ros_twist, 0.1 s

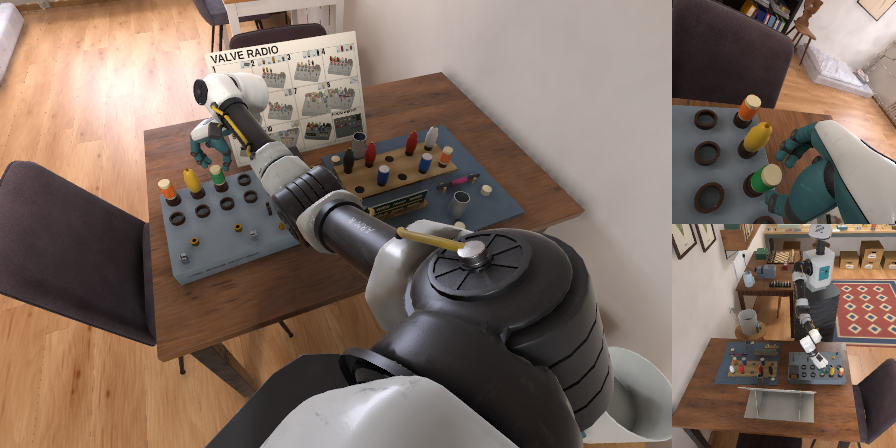R 659 -321 127, -2 8 -100, 90 43 2, 35, tips 15 22 124, 24 72 125, 6 72 125, -10 41 65, -21 39 59. Base. Head -49 53. Camera 57 -60 698, 37 -46 -81, -75 -66 2

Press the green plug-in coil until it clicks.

twist: {linear: {x: 0.003, y: -0.001, z: 0.027}, angular: {x: 0.00, y: 0.00, z: 0.00}}
gripper: {position: 0.035}
thumb: {thumb_x: 0.000, thumb_y: 0.000, thumb_z: 0.000}
index: {index_x: 0.000, index_y: 0.000, index_z: 0.000}
middle: {middle_x: 0.000, middle_y: 0.000, middle_z: 0.000}
ring: {ring_x: 0.000, ring_y: -0.007, ring_z: 0.012}
little: {little_x: 0.000, little_y: 0.000, little_z: 0.000}
cmd_vel: {linear: {x: 0.000, y: 0.000}, angular: {z: 0.00}}
head: {pan: 0.00, tilt: 0.00}
